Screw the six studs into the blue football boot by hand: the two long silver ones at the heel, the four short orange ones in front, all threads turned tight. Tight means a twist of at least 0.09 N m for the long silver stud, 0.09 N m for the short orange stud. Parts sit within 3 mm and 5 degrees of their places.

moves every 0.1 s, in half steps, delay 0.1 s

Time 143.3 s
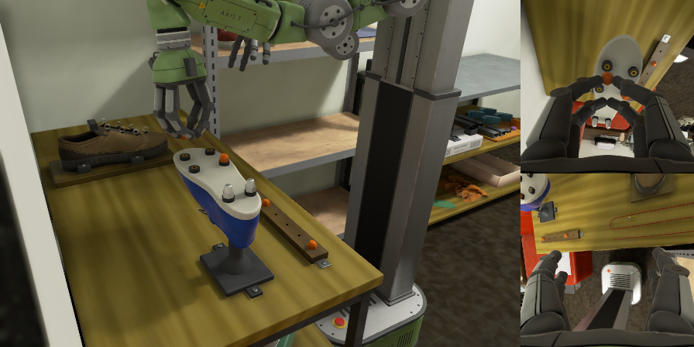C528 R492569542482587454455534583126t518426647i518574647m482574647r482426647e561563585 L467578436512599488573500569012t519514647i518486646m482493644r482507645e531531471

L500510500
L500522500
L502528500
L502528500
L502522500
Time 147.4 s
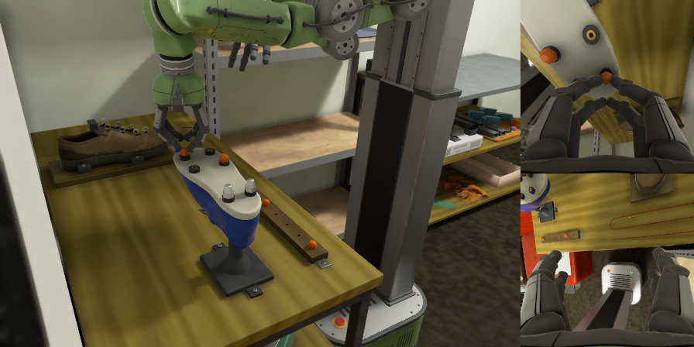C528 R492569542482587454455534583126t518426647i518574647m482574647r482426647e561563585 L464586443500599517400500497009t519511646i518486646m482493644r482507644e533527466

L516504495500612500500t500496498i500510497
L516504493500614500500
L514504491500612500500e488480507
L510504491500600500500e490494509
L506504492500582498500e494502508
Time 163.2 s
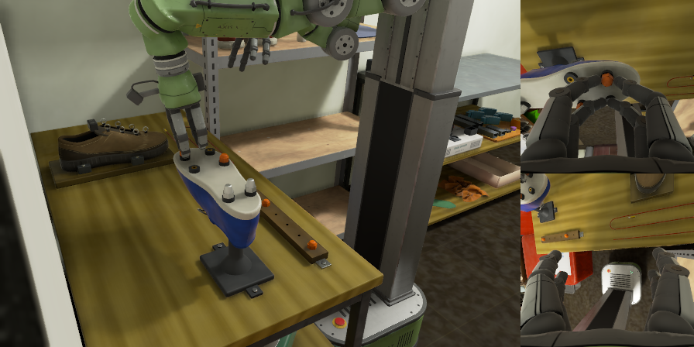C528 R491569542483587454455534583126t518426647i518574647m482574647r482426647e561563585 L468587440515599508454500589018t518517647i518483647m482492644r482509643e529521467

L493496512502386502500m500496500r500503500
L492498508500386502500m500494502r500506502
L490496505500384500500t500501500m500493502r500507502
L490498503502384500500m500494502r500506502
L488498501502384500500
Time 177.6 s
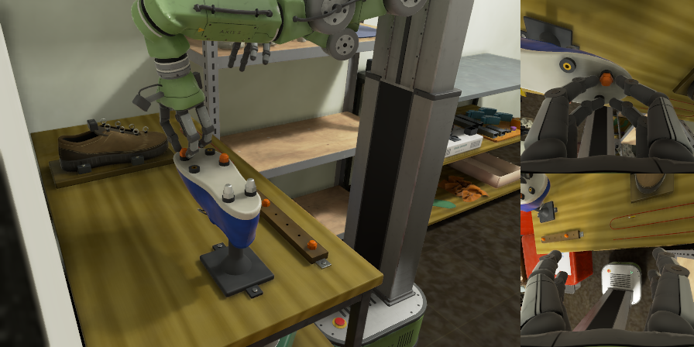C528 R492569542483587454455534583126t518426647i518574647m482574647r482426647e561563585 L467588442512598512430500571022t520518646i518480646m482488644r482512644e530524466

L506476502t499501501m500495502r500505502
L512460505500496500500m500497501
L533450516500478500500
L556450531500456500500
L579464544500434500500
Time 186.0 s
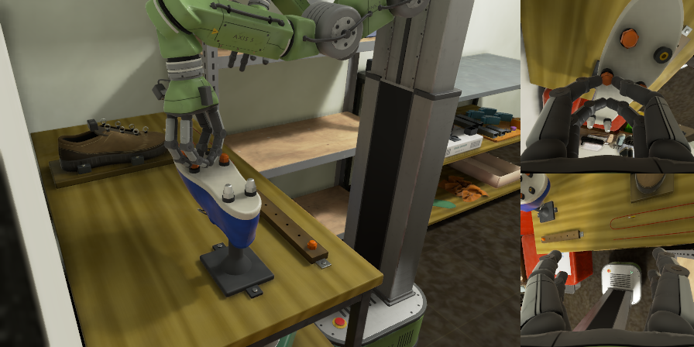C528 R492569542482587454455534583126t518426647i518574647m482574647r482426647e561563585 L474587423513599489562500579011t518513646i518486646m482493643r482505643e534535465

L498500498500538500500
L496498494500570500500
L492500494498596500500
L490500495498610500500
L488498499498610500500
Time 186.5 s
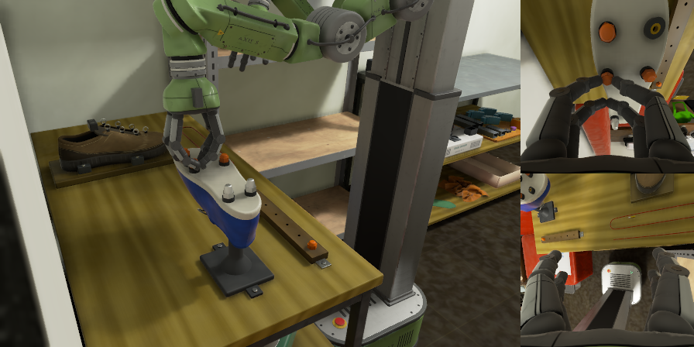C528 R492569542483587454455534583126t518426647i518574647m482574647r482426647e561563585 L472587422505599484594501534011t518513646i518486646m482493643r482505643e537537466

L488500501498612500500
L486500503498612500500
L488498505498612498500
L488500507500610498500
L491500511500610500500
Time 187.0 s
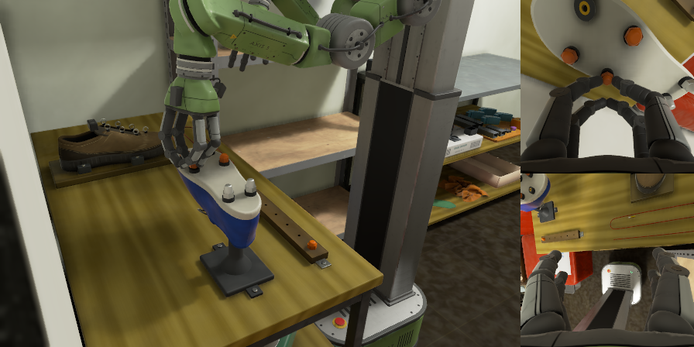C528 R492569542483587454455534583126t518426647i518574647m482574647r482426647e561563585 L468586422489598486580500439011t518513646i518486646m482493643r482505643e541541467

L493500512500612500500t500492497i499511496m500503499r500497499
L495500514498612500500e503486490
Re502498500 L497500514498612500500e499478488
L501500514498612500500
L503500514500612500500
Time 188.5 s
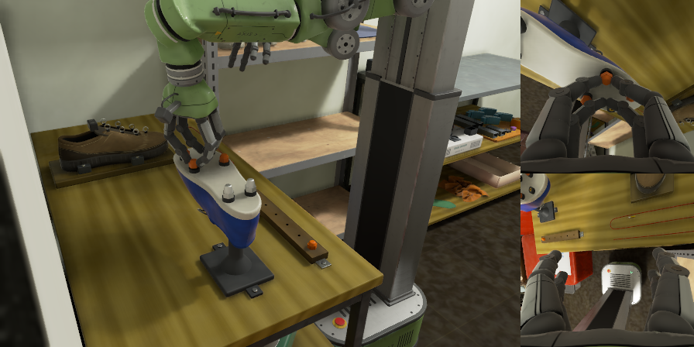C528 R492569542482587454455534583126t518426647i518574647m482574647r482426647e561562585 L473586429508598516412499548011t518512646i518485646m482493644r482505644e534521459

L510500493498600500500e488498509
L508500494498582500500
L504500496500550500500
hold
hold
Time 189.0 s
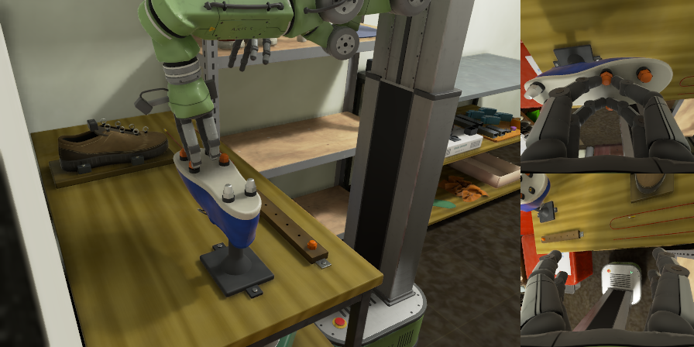C528 R492569542482587454455534583126t518426647i518574647m482574647r482426647e561563585 L475587427515599507463499593011t518512646i518485646m482493644r482505644e532519461

hold
L500500500498498500500t500496499i500508498m500503499r500497499
L500500500498496500500t500499500i500501500m500501500r500499500
L500498500500486500500t500501500i500499500m500499500r500501500
L500496502500470500500t500501500i500498500m500498500r500502500
L496494506500438500500t500502500i500498500m500498500r500502500
L495494510500406500500t500502499i500497500m500497500r500503500
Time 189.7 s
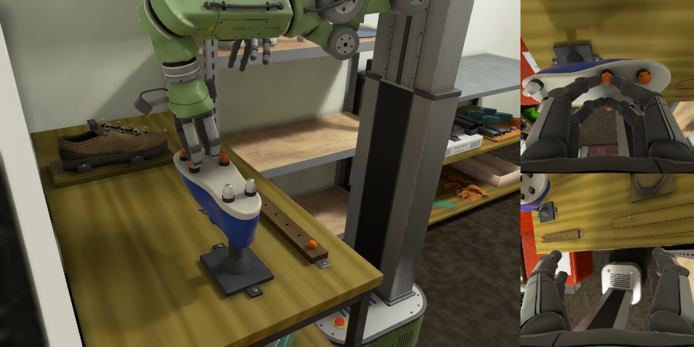C528 R492569542482587454455534583126t518426647i518574647m482574647r482426647e561563585 L474586428515599508454499589015t518514647i518483646m482491644r482507644e532519460

L492492508500390500500t500505499i500495500m500493501r500509501
L492496508502386500500i500497500m500492502r500510502
L490496507502386500500i500499500m500493502r500508502
L490500505500386500500i500501500r500505501
L488498501500386500500
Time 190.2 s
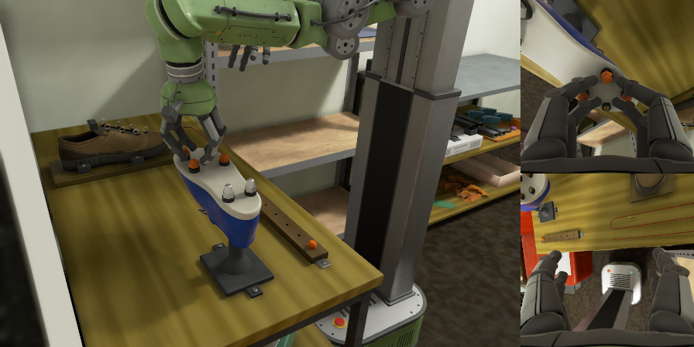C528 R492569542482587454455534583126t518426647i518574647m482574647r482426647e561562585 L471585430503598518401500516024t518519646i518479646m482483646r482516646e535526459

L488500497500386502500
L490500493500386502500m500499500
L492498492502386500500
L493498490502386500500
L495498490502388500500
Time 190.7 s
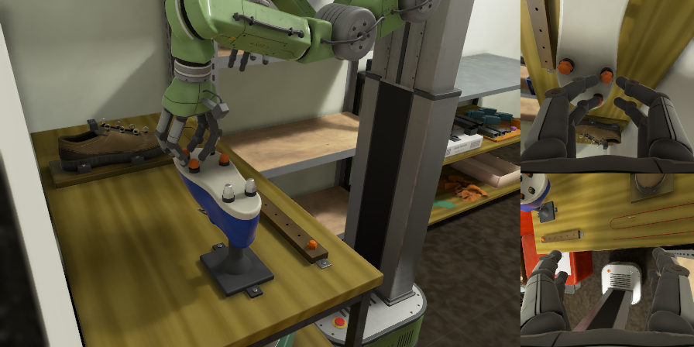C528 R492569542483587454455534583126t518426647i518574647m482574647r482426647e561562585 L467585428486598510443500418023t518519646i518480646m482481647r482519646e541537462

L499500490502386500500
L499498488500386500500
L503500488500386500500
L505500488500388500500
L509500489500386500500
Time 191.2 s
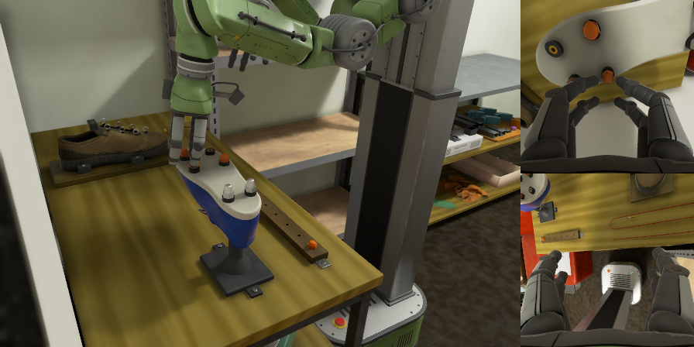C528 R492569542483587455455534583126t518426647i518574647m482574647r482426647e561563585 L467585424483598495530500405023t518519646i518480646m482481647r482519646e542541465

L512498491500386502500
L514498493500386502500
L514498493500386500500
L516500499502386500500
L516502501502388500500
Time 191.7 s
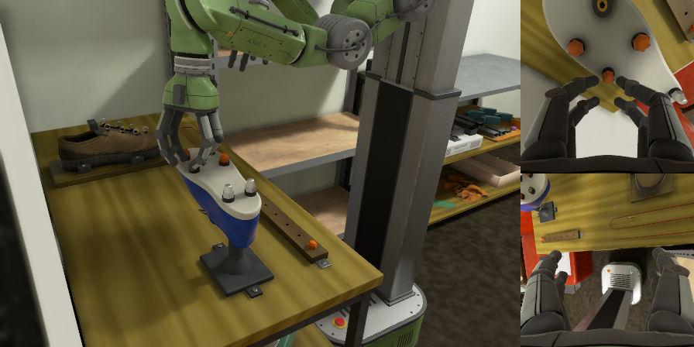C528 R492569542482587454455534583126t518426647i518574647m482574647r482426647e561563585 L470586421495598483597500475023t518519646i518480646m482481647r482519646e540541467

L516504503500388500500
L514504505500390500500
L512504507500404500500
L510504507500424502500
L508502506500456502500
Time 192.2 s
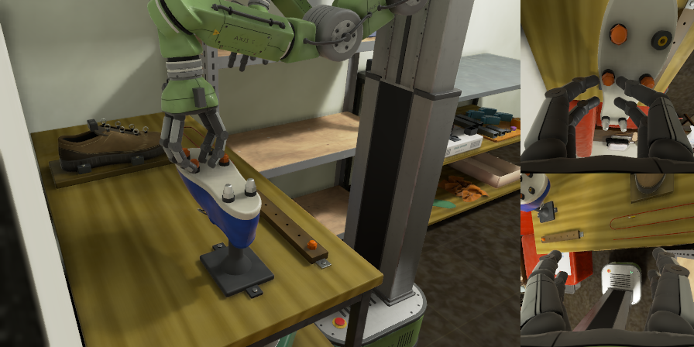C528 R492569542482587454455534583126t518426647i518574647m482574647r482426647e561563585 L473587422511598487576500565023t518519646i518480646m482481647r482519646e535536465

hold
hold
hold
L500500502500502500500t500496500i500505500m500505500r500496500
L500500502500504498500
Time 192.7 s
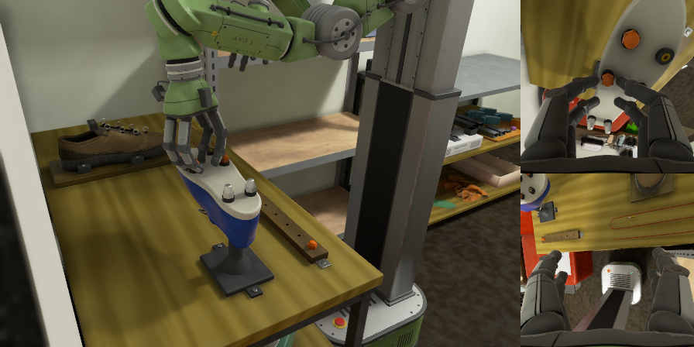C528 R492569542482587454455534583126t518426647i518574647m482574647r482426647e561562585 L474587423513599489562500579023t518519646i518480646m482481647r482519646e534536465

L500498500500510498500t500496500i500505500m500505500r500496500
L502496498500516500500t500496500i500505500m500505500r500496500
L500498498500532502500t501500500i500501500m500501500r500500501
L498498496500552500500t500495498i500508497m500508497r500493498
L494498496500576500500t500489495i500516492m500515493r500486493
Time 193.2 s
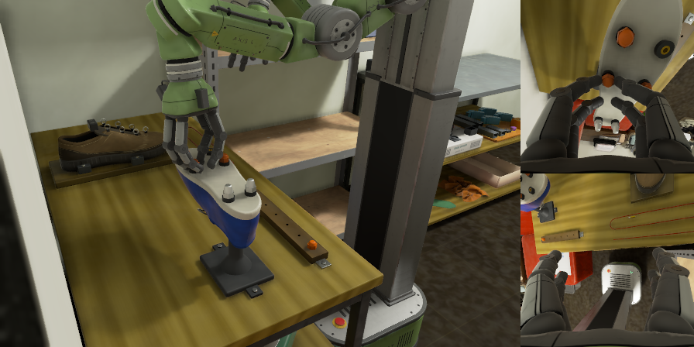C528 R492569542483587454455534583126t518426647i518574647m482574647r482426647e561563585 L473588422511599487575500567015t519516647i518485647m482487646r482514647e534536465

L492498496500596500500t500485494i500521490m500518491r500481491
L490498497500608500500t500486494r500487493
L488496499498610500500t500485494i500520491m500512494r500487494
L488496503498610502500
L488496505500610500500
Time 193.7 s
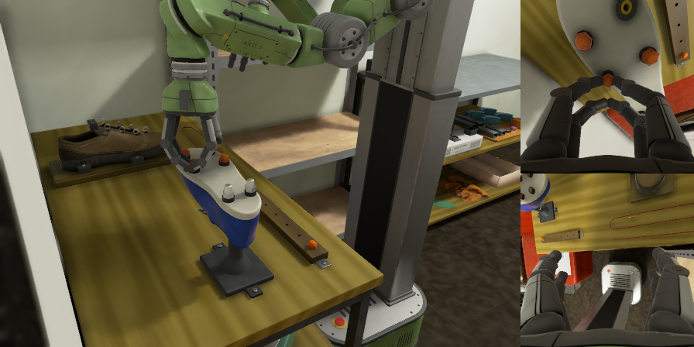C528 R492569542483587454455534583126t518426647i518574647m482574647r482426647e561562585 L470588422497599483599500484011t519514646i518487646m482495643r482506643e539540467

L488498507500610500500
L490498509500610500500
L493496512500610500500
L495498512500610500500
L497498514500610502500
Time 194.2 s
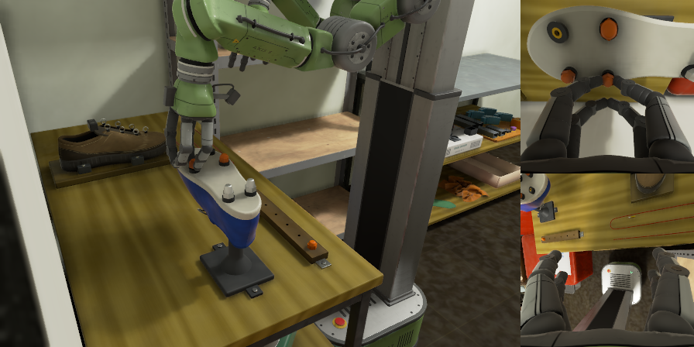C528 R492569542482587454455534583126t518426647i518574647m482574647r482426647e561563585 L467588424485599493541500409011t519514646i518487646m482495643r482506643e542542466

L499496514500610502500
L503498514498610500500
L505498514498610500500
L507498514500610500500
L509498512500612500500
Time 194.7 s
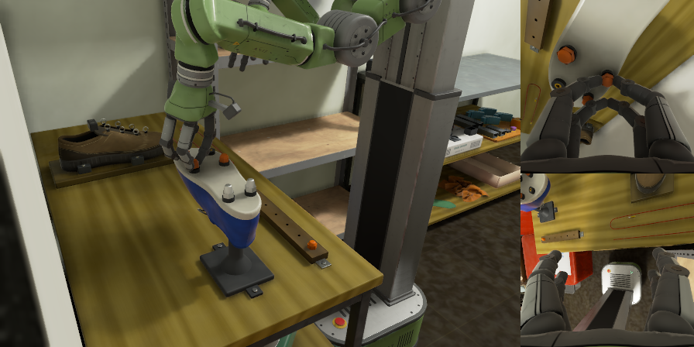C528 R492569542482587454455534583126t518426647i518574647m482574647r482426647e561563585 L468588428486598511439500421011t519513646i518486646m482495643r482506643e541537462

L511498509500612500500
L513498509498610500500
L514498507498610498500t499487494i501522490
L514498503500612498500i501522490
L514498501500610498500i501522490
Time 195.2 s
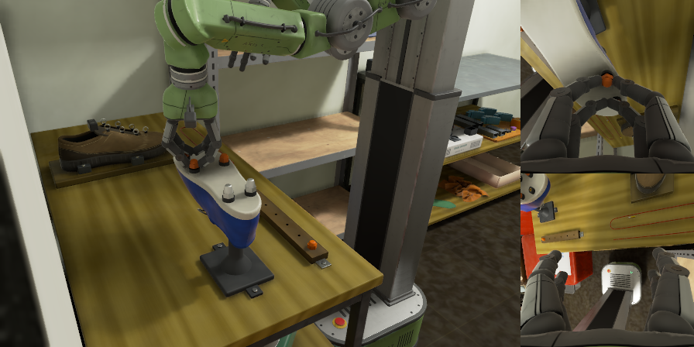C528 R492569542482587455455534583126t518426647i518574647m482574647r482426647e561563585 L471588430499598517400500497011t518513646i518486646m482495643r482506643e537530460

L514498499500610500500i501522490
L514498495498610500500i501522490
L512498493498610500500i501522490
L510498493500598500500
L508496494500580500500
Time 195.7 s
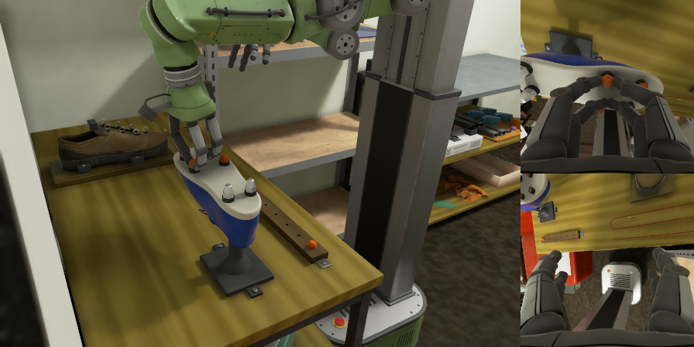C528 R492569542482587454455534583126t518426647i518574647m482574647r482426647e561563585 L474588428514599509448499585011t518513646i518486646m482495643r482506643e532521460

L506498498500548500500
hold
L502498502
L502498502500500500500
hold
Lt501490496i501517493m500509496r500491496
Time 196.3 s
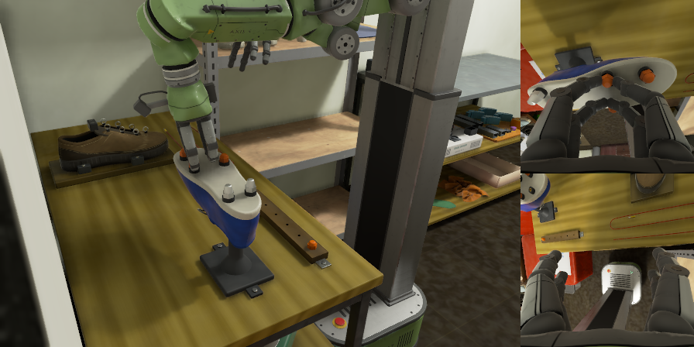C528 R492569542482587454455534583126t518426647i518574647m482574647r482426647e561562585 L475588427516598506467499595011t518513646i518486646m482495643r482506643e532519461

Lt500497499i500506498m500503499r500497499
L502498502500496500500t500501500i500499500m500499500r500501500
L502496504500486500500t500501500i500499500m500499500r500501500
L500494506500472500500t500501500i500498500m500498500r500502500
L498494508500438500500t500502500i500498500m500498500r500502500
L495492510500406500500t500503500i500497500m500497500r500503500
L493494510500390500500
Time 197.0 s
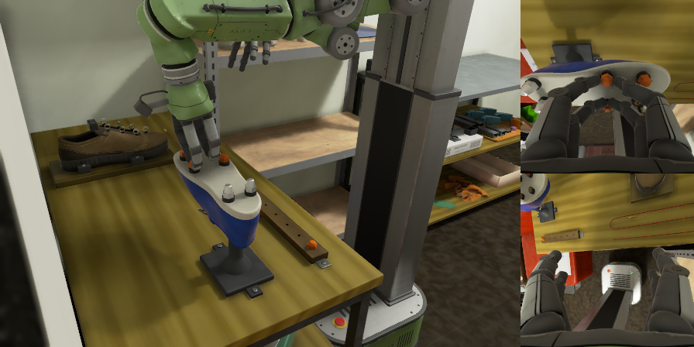C528 R492569542483587454455534583126t518426647i518574647m482574647r482426647e561563585 L474587428514598510447499584017t518516647i518483647m482493643r482509644e532520460

L492496508500386500500
L490496507500384500500
L488496503502384500500m500495501r500504501
L488498501502386500500t500501500m500493502r500506502
L490498497500386500500m500492502r500506502
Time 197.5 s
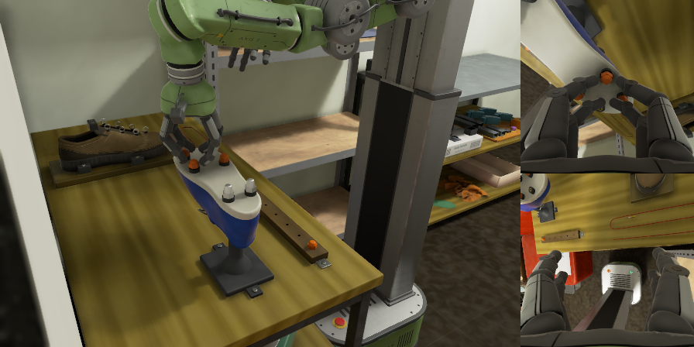C528 R492569542483587454455534583126t518426647i518574647m482574647r482426647e561562585 L471586430500598518400500500022t518518647i518481647m482489644r482512644e536529460

L490498495500386500500m500494502r500505502
L492498492500384502500
L493498490500384502500
L495500490502386500500
L497498488502386500500
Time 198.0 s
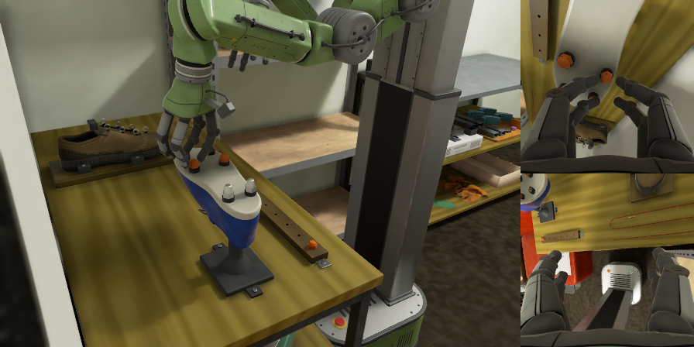C528 R492569542483587455455534583126t518426647i518574647m482574647r482426647e561563585 L467586427485598509448500414023t518519647i518480647m482481646r482519646e541538462

L499498488500384500500
L503498488500384500500
L505498488500384500500
L509500489500386500500
L512498491500386500500
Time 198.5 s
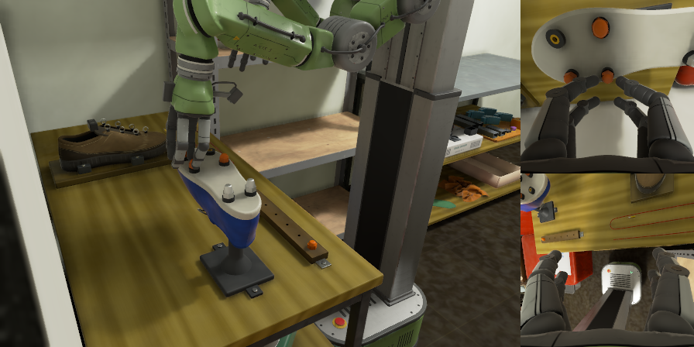C528 R492569542483587455455534583126t518426647i518574647m482574647r482426647e561563585 L467586424485599492547500412023t518519647i518480647m482481646r482519647e542542466

L514498493502386502500
L516498495500386500500
L516500499500386500500
L516500501500386500500
L516502503502386500500
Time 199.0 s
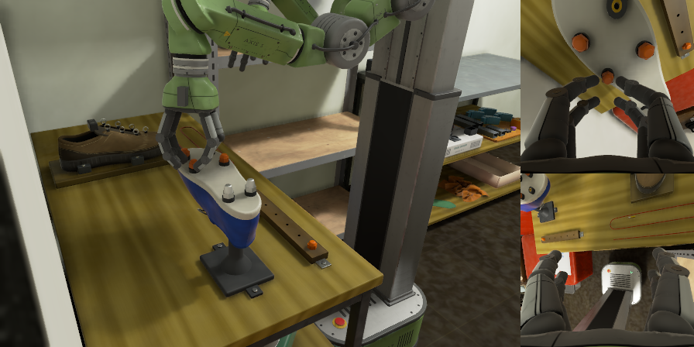C528 R492569542482587454455534583126t518426647i518574647m482574647r482426647e561563585 L471586421501599483600500504023t518519647i518480647m482481646r482519647e538539467

L514502505500388500500
L512504507500404500500
L510504507500424500500
L506502506500456502500
hold
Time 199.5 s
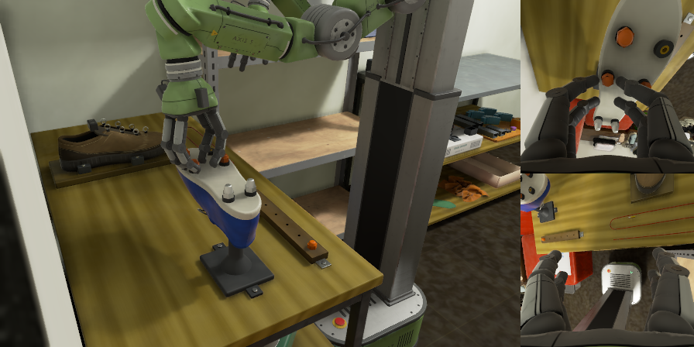C528 R491569542483587454455534583126t518426647i518574647m482574647r482426647e561563585 L474587423513598489567500574023t518519647i518480647m482481646r482519647e534536465

L502498502500498500500
hold
hold
L502498500500504500500t501497500i500503500m500502500r500497500
L502498500500506500500t501495500i500506500m500504500r500495500
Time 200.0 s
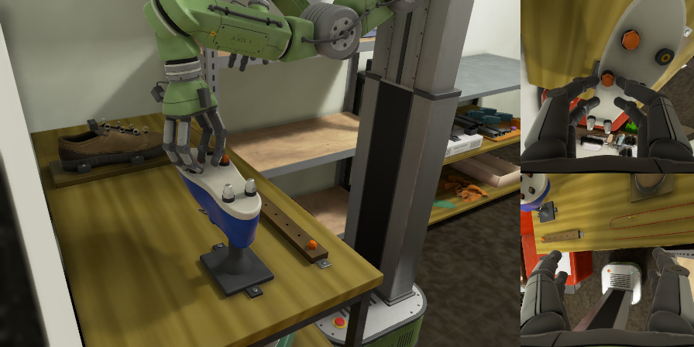C528 R492569542482587454455534583126t518426647i518574647m482574647r482426647e561562585 L474588423514598490561500579023t518519647i518480647m482481646r482519647e534535465

L502498500500508500500t500495500m500504500r500495500
L500498500500514502500t500495500i500506500m500504500r500495500
L500498498500532502500t500499500i500502500m500502500r500499500
L498498496500552500500t500494497i500509496m500507497r500493497
L494500496498578500500t500488494i500517492m500514494r500486493
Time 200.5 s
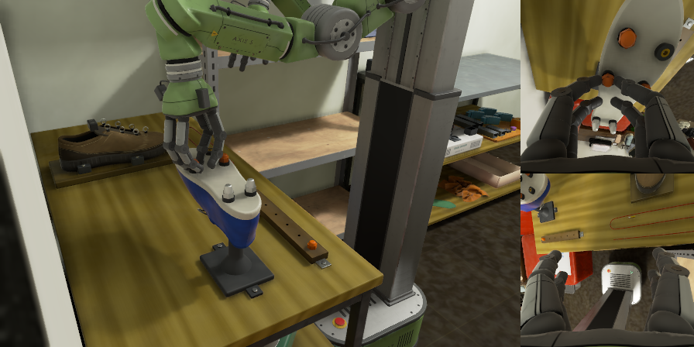C528 R492569542483587454455534583126t518426647i518574647m482574647r482426647e561562585 L474587423512599488571500570014t519515647i518485648m482486646r482513647e534536465

L490500497498598500500t500484493i500522489m500518491r500481491
L490498499500608500500m500513494
L488498501500608500500i500521490
L488498503500608500500
L488496505498610500500
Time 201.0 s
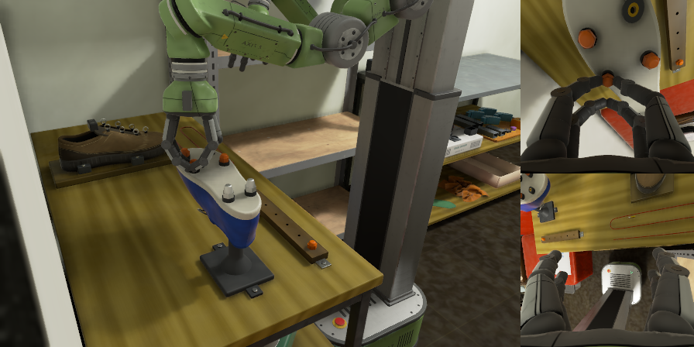C528 R492569542483587454455534583126t518426647i518574647m482574647r482426647e561563585 L470588421499599483600500494011t519514646i518487646m482494643r482505643e539541467

L488498509498610500500
L491496511500610500500
L493498512500610500500
L495498512500610500500
L497496514500610500500
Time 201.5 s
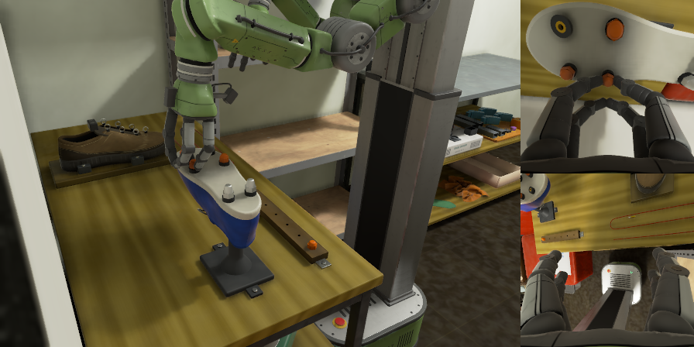C528 R492569542483587454455534583126t518426647i518574647m482574647r482426647e561563585 L467588424485599492550500414011t519514646i518487646m482494643r482505643e542542466

L499498514500610500500
L503498514500610502500
L505496514498610502500
L507498514498610500500
L509498512498610500500
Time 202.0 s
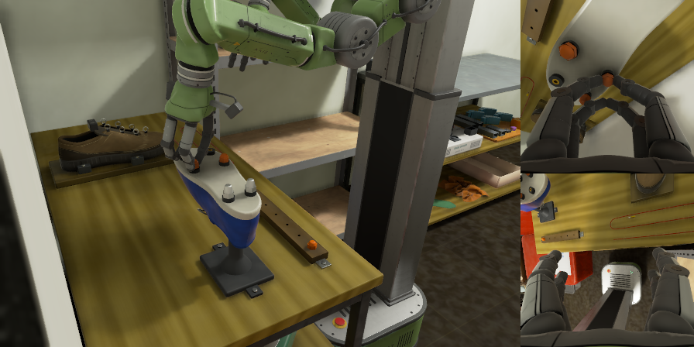C528 R492569542482587454455534583126t518426647i518574647m482574647r482426647e561563585 L467588427484598508456500410011t519514646i518487646m482494643r482505643e542539463

L511498509500612500500
L512498507500612498500
L514498505498610498500
L514498503498610500500
L514498501500610500500
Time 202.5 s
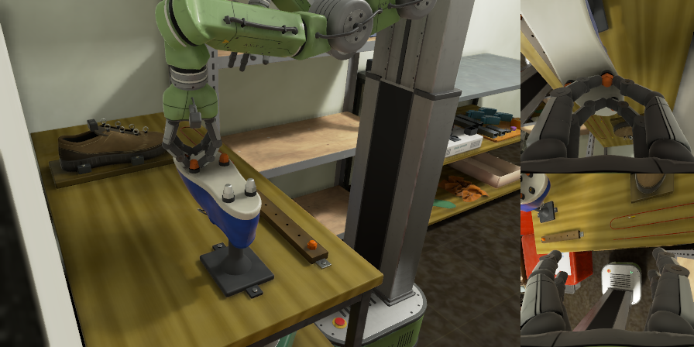C528 R492569542482587455455534583126t518426647i518574647m482574647r482426647e561563585 L470588430498598517401500487011t519513646i518486646m482494643r482505643e537531460

L514498497500612500500
L514498495498612500500
L512498493498608500500
L510498493498598500500
L508498494498582500500
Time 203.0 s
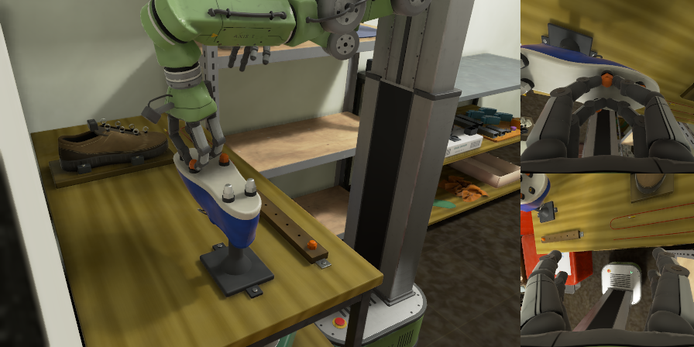C528 R492569542482587455455534583126t518426647i518574647m482574647r482426647e561563585 L474588428512598512434499575011t519513646i518486646m482494643r482505643e533522460

L504498496498548498500
L502498500500518498500
hold
hold
Lt500489495i500517493m500509496r500491496
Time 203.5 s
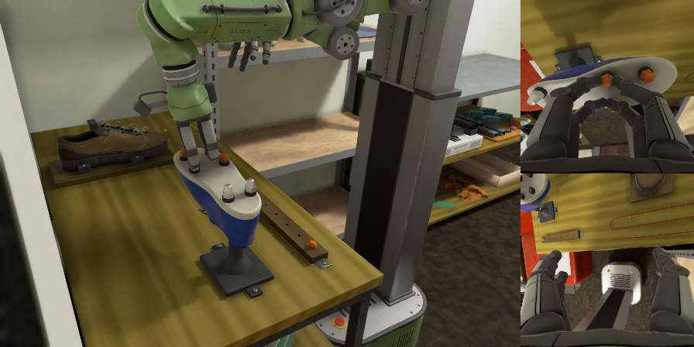C528 R492569542482587454455534583126t518426647i518574647m482574647r482426647e561563585 L475588427517598506467499594011t519513646i518486646m482494643r482505643e532520461

L502498502498496500500t500496499i500506498m500503499r500497499
L500496504498486500500t500501500i500499500m500499500r500501500
L500494504500472500500t500501500i500499500m500499500r500501500
L498492508500438502500t500502500i500499500m500498500r500502500
L495492510500406502500t500502500i500499500m500498500r500502500
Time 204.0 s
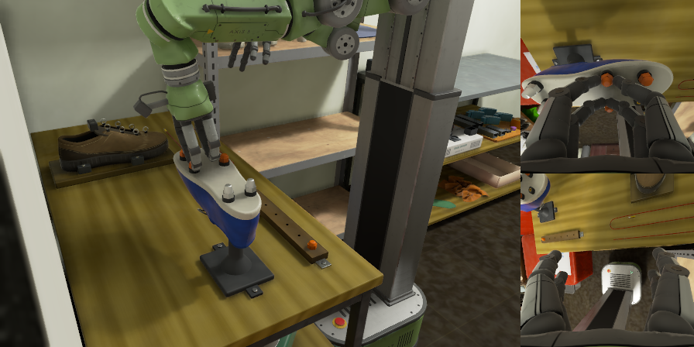C528 R492569542483587454455534583126t518426647i518574647m482574647r482426647e561563585 L474587427516598508453500588016t519515647i518483647m482492644r482507643e532520461

L495494510502388500500t500504500i500497500m500497500r500503500
L492494508502386500500t500503500i500497499m500497500r500503500
L490498507500386500500
L488498505500386500500i500499500m500496502r500506502
L488498501500384500500m500494502r500507502
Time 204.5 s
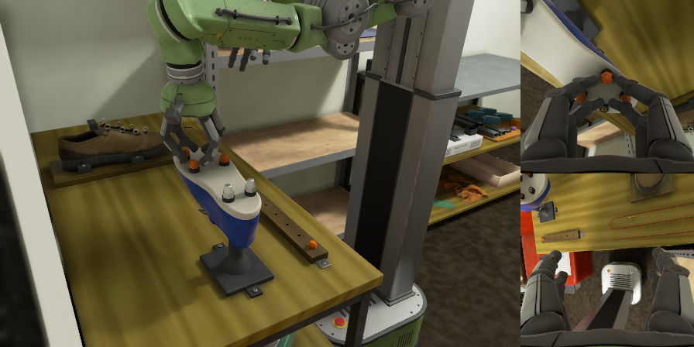C528 R492569542482587454455534583126t518426647i518574647m482574647r482426647e561562585 L471586430502599517400500510023t519519647i518480646m482488644r482510643e535527460

L488498497502384502500m500494502r500507502
L490500495502386502500r500505502
L492498492500386500500m500497501
L493498490500386500500r500502501
L495498490500384500500
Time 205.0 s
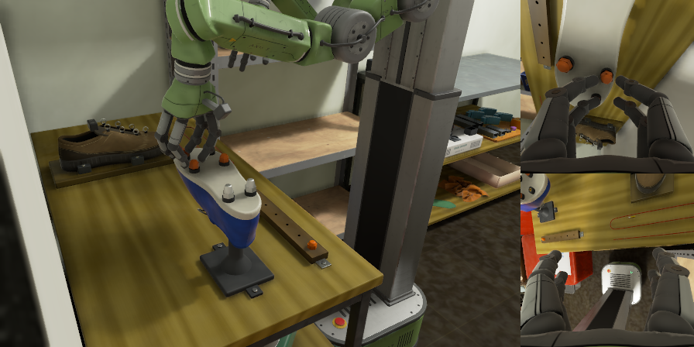C528 R492569542483587455455534583126t518426647i518574647m482574647r482426647e561563585 L467586428486598510440500420023t519519647i518480647m482482646r482518647e540537462

L497498488502384500500
L501498488502386500500
L503498488500386502500
L505500488500386500500
L509498489500384500500
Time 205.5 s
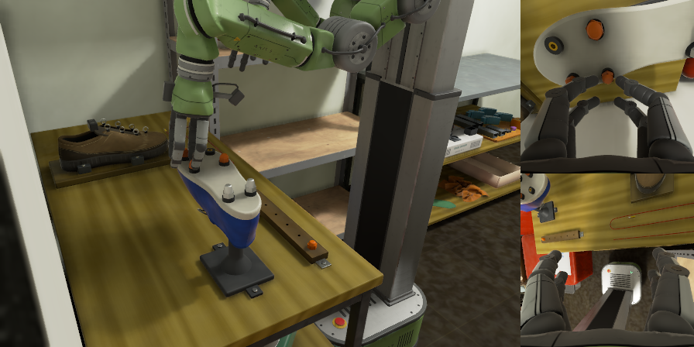C528 R492569542483587455455534583126t518426647i518574647m482574647r482426647e561563585 L467586424484598494537500407023t519519647i518480647m482481646r482519647e542542465

L512498491500384500500
L514498493500386500500
L514498495500386500500
L516500499502386500500
L516502501500386502500
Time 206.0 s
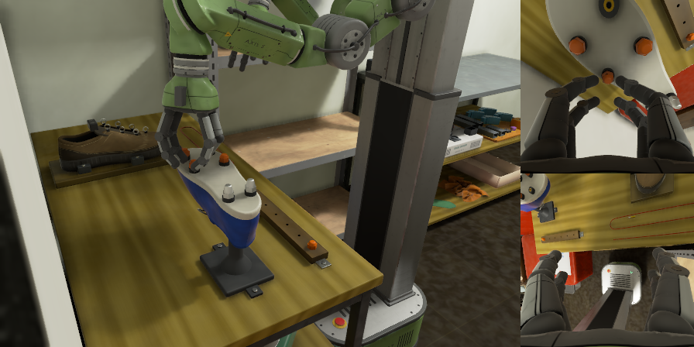C528 R492569542482587454455534583126t518426647i518574647m482574647r482426647e561563585 L470586422497599483599500484023t519519647i518480647m482481646r482519647e539541467

L516502503500384502500
L514504507500388500500
L512502507502404500500
L510504507500426500500
L506502504500456500500
